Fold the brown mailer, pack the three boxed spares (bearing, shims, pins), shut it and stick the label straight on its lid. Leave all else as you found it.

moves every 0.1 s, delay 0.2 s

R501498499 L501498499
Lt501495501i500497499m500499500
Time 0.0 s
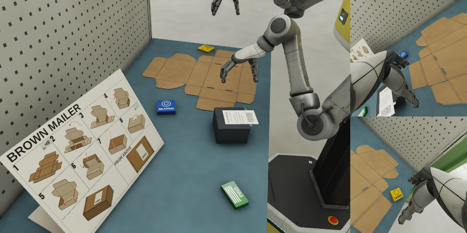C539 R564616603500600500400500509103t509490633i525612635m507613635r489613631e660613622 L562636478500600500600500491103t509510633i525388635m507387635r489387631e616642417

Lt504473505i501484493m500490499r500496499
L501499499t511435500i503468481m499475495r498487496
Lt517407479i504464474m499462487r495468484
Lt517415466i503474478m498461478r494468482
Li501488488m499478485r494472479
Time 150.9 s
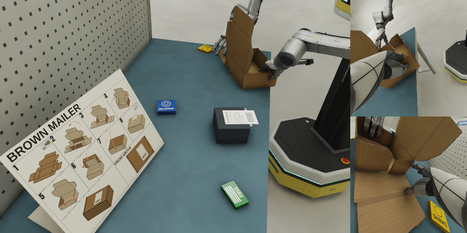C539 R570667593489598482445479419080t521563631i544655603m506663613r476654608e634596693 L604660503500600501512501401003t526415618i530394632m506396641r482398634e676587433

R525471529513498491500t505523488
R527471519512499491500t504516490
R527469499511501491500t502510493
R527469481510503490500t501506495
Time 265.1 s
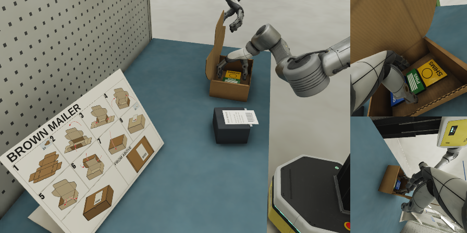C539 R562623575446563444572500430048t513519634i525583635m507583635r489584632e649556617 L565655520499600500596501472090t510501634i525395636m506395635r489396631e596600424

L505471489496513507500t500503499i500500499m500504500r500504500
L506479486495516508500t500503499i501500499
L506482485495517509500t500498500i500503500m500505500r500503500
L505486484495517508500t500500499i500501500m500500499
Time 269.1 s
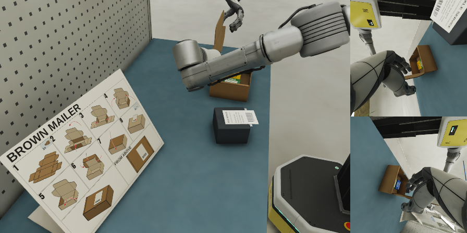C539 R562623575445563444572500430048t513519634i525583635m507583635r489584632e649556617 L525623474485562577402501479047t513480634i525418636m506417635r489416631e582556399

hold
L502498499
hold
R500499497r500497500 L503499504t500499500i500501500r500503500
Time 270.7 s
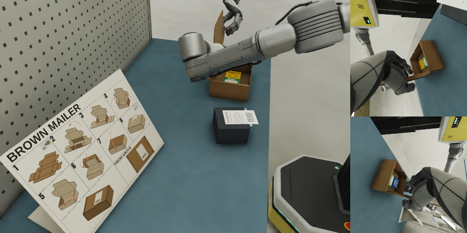C539 R558623563445563445571500430025t515529634i525570636m506570635r489570632e645557614 L531623487485562577402499481025t515471634i525430635m506430635r489429631e581556403

R501498498i500496500m500496500 L504498500i500504500
R501498497t501504500i500494500m500495500r500495500 L505498499t501494500i500505500m500505500
Rt501504500i500496500m500496500 L506498499t501496500i500504500m500501500
Ri500494500m500495500r500494500 L506498499t500502500i500505500
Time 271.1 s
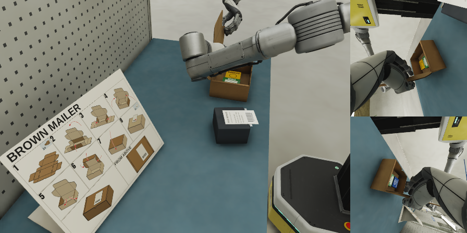C539 R558623562445563445571500430016t516533634i525565636m506565635r489565632e645557614 L532623487485562577402499481016t516468634i525435635m506435636r489428631e581556403

R501498499t501504501i500494500m500495500r500494500 L506499500i500505500m500499499
R504499497500505501500i500494500m500495500r500499499 L508499500500496500500i500506500
R509499494500512501500t500502499i500497499m500499499r500497499 L513499499500489500500t500496499i500502499m500501499
R514499492500517501500t501513495i498493497m500497498r500496498 L517499497500483501500t502484496i499506497m500505499r500502499e511495466
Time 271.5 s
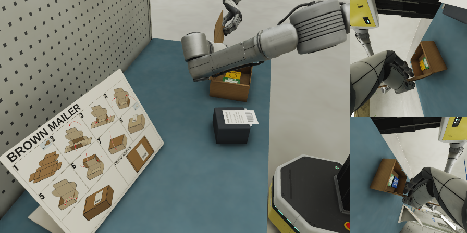C539 R557623562445563445571500429006t516536635i525558636m506559636r489560632e645557614 L534623487484561577402499481015t515469634i525441636m506435635r489427631e581555401

R516498491500519502500t503524490i497489494m500494497 L519498497501481501500t503473491i498511494m500508497r500504499e513496465
R515499491500520502500t503530487i497487493m499492496r500495498 L518498499501481501500t503471489i497513494m500508497
R513499491500520502500t503528488 L517499501501481501500t502477490i497512494
R511499490500519501500t503528488i498487494m499492496r500495498 L517499502501480501500t502477491i497513494m500507498r500502500
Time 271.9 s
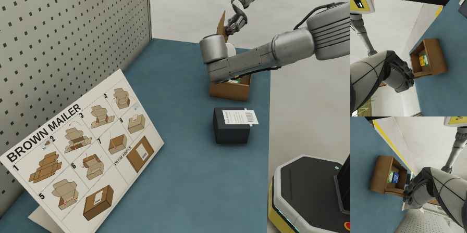C539 R562624559432562460552502415000t517539634i523553634m507557635r489560632e655556621 L539623487466561572409499458001t517460632i525446634m506439634r489430630e585552388

R511499489499519501500t502527488 L517500503502480501500t502477490i498514493m499507497r500502500
R510500488499520502500t502527488 L516500504502481501500t502477490i498515493
R509500487499520502500t502527488 L516500505502481502500t502476490i499516493m499507497r500502500
R508500486499519502500t502527488 L515500507501481502500t502476490r500502500
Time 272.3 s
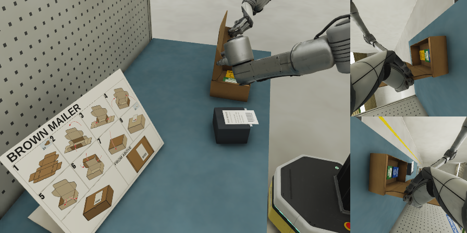C539 R565624556423561480527502404000t517540633i522553634m506557634r489559631e665557627 L544624487447560560424498435000t517459632i522445634m506440634r489433630e592553377

R508500486499519502500t502527488i499486493 L514501508501480501500t501475489m500505498
R506501486500520502500t501527489 L513501509502480501500t501475489r500502500
R505501485500520502500t501526489 L513501510502480501500t501475489r500502500
R503501485499519502500t501527488i496488494m500494497 L511501511502481501500t501475489
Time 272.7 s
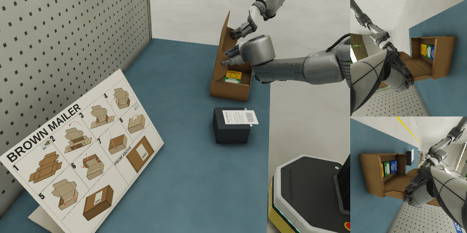C539 R568625551419559501500502400000t517540633i524553634m506556634r489558631e669561628 L549624489432559544444498417000t517460633i520446634m506442633r489435630e596559372

R502501485499519502500t501527488 L510501511502481502500t500475489i501516492r500502500
R502502485499519502500t501527488r500499500 L509502512502481502500t500476489
R503503485500518503500t501527488i496486493 L509503511502481503500t500476489r500502500
R506507487501514507500t501526488 L512508508503485506500t499476490i499515493m500503499
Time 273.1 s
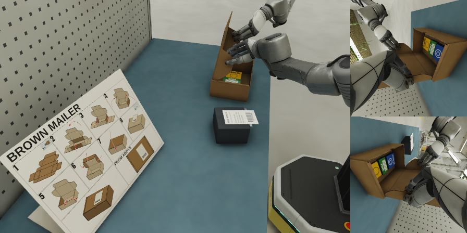C539 R569626547421557523473501404000t517540633i525553634m506555634r489557630e667568625 L553625493422557526468499405000t517459632i522446634m506443633r489437630e599571373

R512514488502509511500t501526489r500499500 L516514503505490510500t499476490r500502499
R517520490504504515500t501527488i493488494m500496498r500498499 L518520498506495514500t499476490
R519524492506500516500t501528488 L517524495505500517500t499477490i499517492r500502500
R518526495507497517500t501527488i494486493 L515525493504503519500t498477490i499518491r500501500
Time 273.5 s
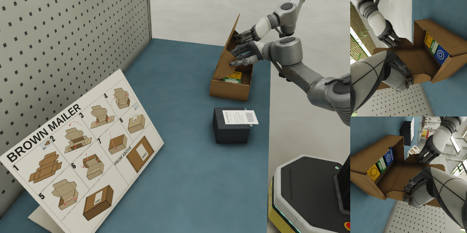C539 R572629543420548537457498410000t517539633i528552634m506554633r489556630e667581619 L558628494413548514486503401000t517458632i522445635m506443633r489439630e605588378

R516526498508494517500t501526489i497484492e529531489 L513526492504506519500t498477490
R513523499507494513500t501526489i498483491 L510523493502505514500t498477490i496515492r500501500
Rt500526489 L505515496500503507500t498477490i496515493
Rt500526489 Lt498477489i495514493
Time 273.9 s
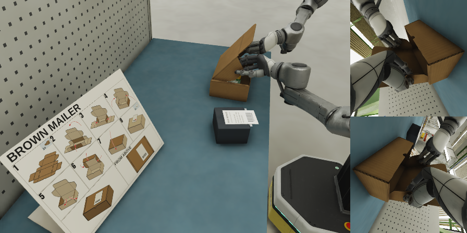C539 R578637542410524537462497408000t517541633i523554635m506555634r489555630e679597615 L563637492405524521480505402000t517458632i525446635m506443633r489441630e625608375

R500501499t500526489i495485493m500497499 Lt498476489i493512494r500501500
Rt500527488 L500501500t498476489i494513493m500502499
Rt500527488i495485492 L501498500500500500500t498476489i494514493
Rt500526488i497484491 Lt499475489i496518492m500504499r500502500
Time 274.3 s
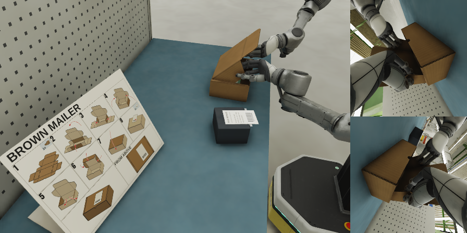C539 R579639542409521535463497407000t517540633i525553634m506555633r489555630e681599614 L564639491405520522478504402000t517459632i526446635m506443633r489441630e632613375

Rt500526489 Lt499476489
R501500500t500526489i496484492 Lt498476489i497519491
Rt500526489 L500498500t498478491i498518491m500503499r500502499
Rt500526489 Lt499489497i500508497m500501500r500501500
Rt500526489 Lt500499500i500499500m500499500r500499500
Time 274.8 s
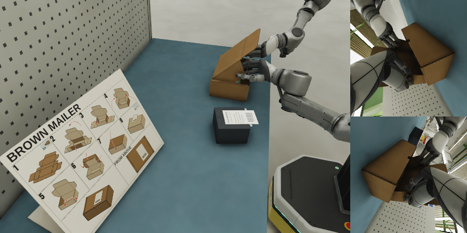C539 R579639542409521535463497407000t517540633i525553634m506555634r489555630e681599614 L564639491405520522478504402000t517459632i523446635m506443634r489442631e632613375

Rt500526489 Lt500500499
Rt500526489 Lt500500499i499499500m500499500r500498500
Rt500526489 Lt500500499i499499500m500499500
Rt499526489m500497499r500498499 Lt500501500i499498500m500497500r500497500
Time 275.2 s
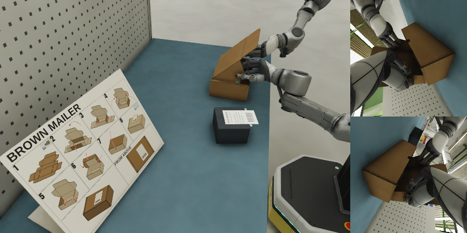C539 R579639542409521535463497407000t517540633i525553634m506555634r489556630e681599614 L564639491405520522478504402001t517461633i523444635m506442634r489441631e632613375

Rt499526489 Lt499505500i500493499m500493500r500494500
Rt499526489i496483491 Lt498511501i501486500m500489501r500490500
Rt499526489 Li502486500m500490501r500490501
Rt499526489 Lt499506501m500493501
